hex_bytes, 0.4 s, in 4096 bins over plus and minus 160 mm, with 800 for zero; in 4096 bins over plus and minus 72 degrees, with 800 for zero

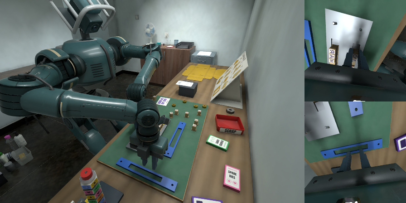R -19 432 321, 0 100 0, 90 0 -43, 26. L -66 460 509, 0 100 0, -90 0 44, 16. Base. Camera 511, -1 51 86, 100 2 0

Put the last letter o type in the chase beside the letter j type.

8267FC802800800807C437EE802771800800800C2B800800800
